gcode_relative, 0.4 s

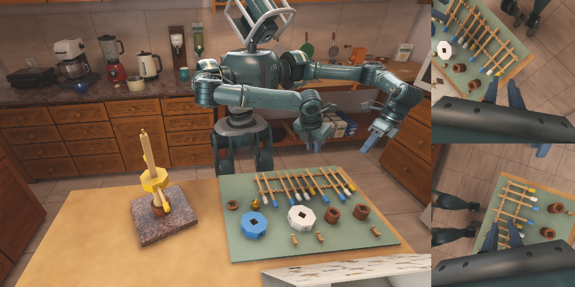R 455 61 182, -8 36 -93, 94 35 6, 21. L 508 244 169, -5 -32 -95, -34 90 -28, 21. Base. Camera 976 -453 655, -79 23 -56, 30 95 -3

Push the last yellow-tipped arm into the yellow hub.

M100 (base) -0.1 2.9 1.0
